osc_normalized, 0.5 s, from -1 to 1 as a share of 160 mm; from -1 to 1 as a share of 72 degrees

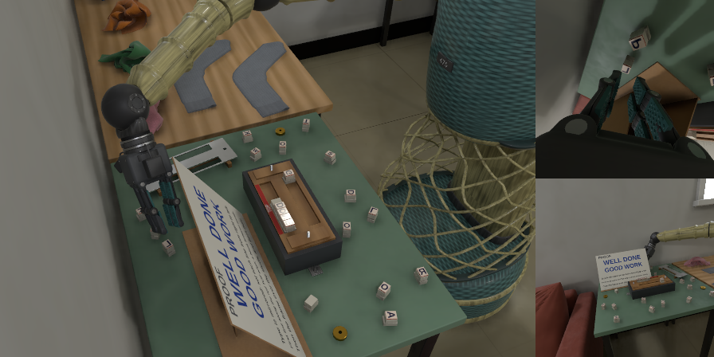R 950 186 77, -7 58 -81, -94 -31 -14, 23. Camera 973 863 822, -24 -67 -70, -94 35 -2

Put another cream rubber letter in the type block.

[0.013, 0.087, -0.063, 0.004, 0.006, 0.003, 0.59]
